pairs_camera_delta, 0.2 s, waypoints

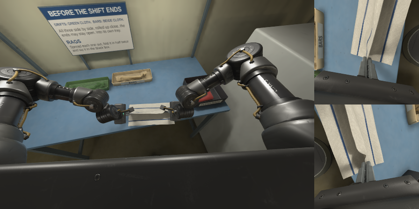R 85 45 699, -20 7 98, -2 -100 7, 2. L -193 60 686, 16 8 98, 3 100 -8, 2. Base. Head -3 57. Camera 671, 0 -54 -84

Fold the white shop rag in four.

R: position x=+1 y=+4 z=+2 rotation rx=+0.5 ry=+0.0 rz=+0.0 grip=-2 | L: position x=+0 y=+5 z=+1 rotation rx=+0.5 ry=+0.0 rz=+0.0 grip=-2 | base forward=+0 left=+0 turn_left=+0.0
